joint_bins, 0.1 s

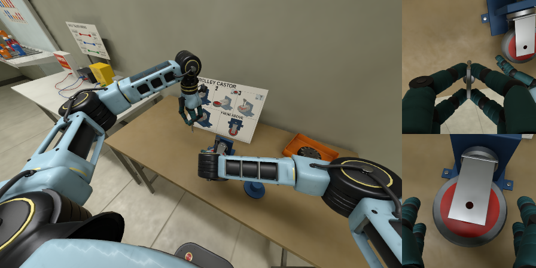R joints 82 0 -105 95 -141 81 11, 474 102 925, 64 6 -76, 9 -100 0, 112, tips 19 -66 131, 19 66 131, -19 66 132, -19 -66 131. L joints 87 45 -74 88 -93 104 -69, 524 236 1070, 0 0 -100, -36 -93 0, 0, tips 18 7 131, 19 -8 131, -19 -7 130, -19 7 130. Torso joints 733. Base. Camera 130 32 1435, 65 26 -71, 38 -93 0

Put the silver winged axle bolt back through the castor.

131 134 130 139 130 133 130 255 128 128 128 128 128 128 128 128 128 128 128 128 128 127 128 128 128 128 129 0 128 128 128 128 128 128 128 128 128 128 128 128 128 128 128 128
